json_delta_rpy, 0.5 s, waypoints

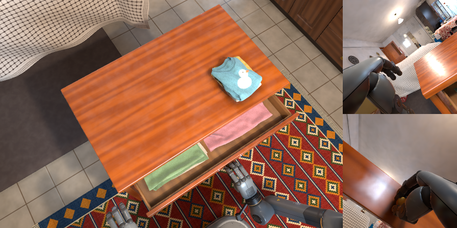R 403 -175 677, 97 2 -26, 26 2 97, 10, tips 18 34 123, 25 57 122, 6 64 123, -14 60 121. L 437 244 868, 57 4 -82, -82 -6 -58, 79, tips 16 1 123, 28 -94 125, 6 -95 125, -17 -94 121. Base. Camera 348 119 1834, 31 -18 -93, -53 -85 -1

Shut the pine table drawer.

{"right": {"position": {"x": 82.0, "y": -1.0, "z": 2.0}, "rotation": {"roll": 0.2, "pitch": 0.0, "yaw": -0.1}, "grip": 0.00, "thumb": {"thumb_x": 0.7, "thumb_y": 15.6, "thumb_z": -5.4}, "index": {"index_x": -0.6, "index_y": -2.8, "index_z": -1.0}, "middle": {"middle_x": 0.0, "middle_y": -3.4, "middle_z": -0.7}, "ring": {"ring_x": -0.2, "ring_y": -0.1, "ring_z": 0.0}}, "left": {"position": {"x": 0.1, "y": -0.4, "z": 0.0}, "thumb": {"thumb_x": 0.1, "thumb_y": 0.0, "thumb_z": 0.0}, "index": {"index_x": -0.4, "index_y": 0.6, "index_z": -0.1}, "middle": {"middle_x": 0.0, "middle_y": -0.2, "middle_z": 0.0}, "ring": {"ring_x": 0.4, "ring_y": 0.6, "ring_z": 0.0}}, "base": {"forward": -0.1, "left": 0.0, "turn_left": 0.0}}
